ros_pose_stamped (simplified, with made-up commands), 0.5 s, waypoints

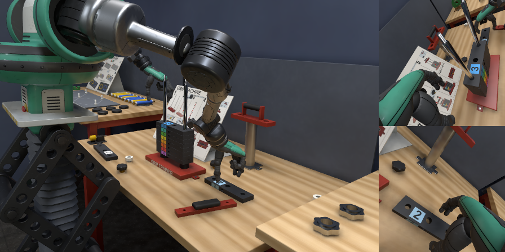R 453 -232 65, 0 -2 -100, 100 0 0, 65, tips 15 7 124, 23 87 126, 6 88 126, -10 40 66, -22 40 59. L 462 223 250, 0 0 -100, -72 70 0, 65, tips 15 -7 125, 24 -87 125, 7 -86 126, -10 -40 66, -21 -39 60. Base. Camera -227 -940 483, 57 78 -25, 81 -59 2
right_pose: {position: {x: 0.4526, y: -0.2319, z: 0.0653}, orientation: {x: 0.707, y: 0.707, z: -0.005, w: 0.006}}
right_gripper: {position: 0.0654}
right_thumb: {thumb_x: 0.0146, thumb_y: 0.0068, thumb_z: 0.1243}
right_index: {index_x: 0.0233, index_y: 0.0868, index_z: 0.1256}
right_middle: {middle_x: 0.0062, middle_y: 0.0876, middle_z: 0.1257}
right_ring: {ring_x: -0.0099, ring_y: 0.0403, ring_z: 0.0657}
right_little: {little_x: -0.0218, little_y: 0.0396, little_z: 0.0592}
left_pose: {position: {x: 0.4616, y: 0.2229, z: 0.2503}, orientation: {x: 0.389, y: -0.921, z: 0.001, w: 0.002}}
left_gripper: {position: 0.0647}
left_thumb: {thumb_x: 0.0152, thumb_y: -0.0068, thumb_z: 0.1245}
left_index: {index_x: 0.0242, index_y: -0.0867, index_z: 0.1253}
left_middle: {middle_x: 0.0067, middle_y: -0.0863, middle_z: 0.1255}
left_ring: {ring_x: -0.0097, ring_y: -0.0402, ring_z: 0.0663}
left_little: {little_x: -0.0211, little_y: -0.0388, little_z: 0.0599}
base: {forward: 0.0000, left: 0.0000, turn_left: 0.000}

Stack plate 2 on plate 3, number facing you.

right_pose: {position: {x: 0.4657, y: -0.2162, z: 0.0226}, orientation: {x: 0.711, y: 0.704, z: -0.005, w: 0.006}}
right_gripper: {position: 0.0485}
right_thumb: {thumb_x: 0.0147, thumb_y: 0.0155, thumb_z: 0.1243}
right_index: {index_x: 0.0233, index_y: 0.0791, index_z: 0.1257}
right_middle: {middle_x: 0.0061, middle_y: 0.0771, middle_z: 0.1257}
right_ring: {ring_x: -0.0100, ring_y: 0.0407, ring_z: 0.0657}
right_little: {little_x: -0.0217, little_y: 0.0395, little_z: 0.0593}
left_pose: {position: {x: 0.4619, y: 0.2228, z: 0.2501}, orientation: {x: 0.389, y: -0.921, z: 0.001, w: 0.003}}
left_gripper: {position: 0.0648}
left_thumb: {thumb_x: 0.0155, thumb_y: -0.0064, thumb_z: 0.1245}
left_index: {index_x: 0.0242, index_y: -0.0866, index_z: 0.1252}
left_middle: {middle_x: 0.0067, middle_y: -0.0861, middle_z: 0.1255}
left_ring: {ring_x: -0.0098, ring_y: -0.0401, ring_z: 0.0656}
left_little: {little_x: -0.0208, little_y: -0.0387, little_z: 0.0600}
base: {forward: 0.0000, left: 0.0001, turn_left: 0.000}
